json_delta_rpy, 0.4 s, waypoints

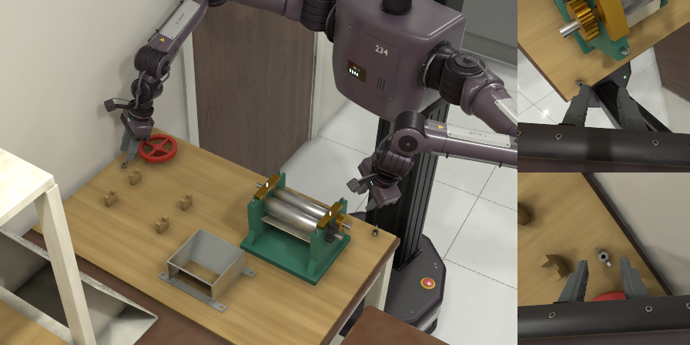R 577 -464 63, 35 -12 -93, -32 -95 0, 38. L 336 181 171, -13 -37 -92, -31 -87 39, 34. Base. Camera 1427 916 1432, -52 -52 -67, -71 70 0

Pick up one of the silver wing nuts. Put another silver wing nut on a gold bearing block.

{"right": {"position": {"x": 1.0, "y": -2.1, "z": -1.4}, "rotation": {"roll": -0.1, "pitch": -0.2, "yaw": 0.0}}, "left": {"position": {"x": -36.9, "y": 2.5, "z": -76.0}, "rotation": {"roll": 16.4, "pitch": -2.8, "yaw": 19.9}}, "base": {"forward": 0.1, "left": 0.0, "turn_left": 0.0}}
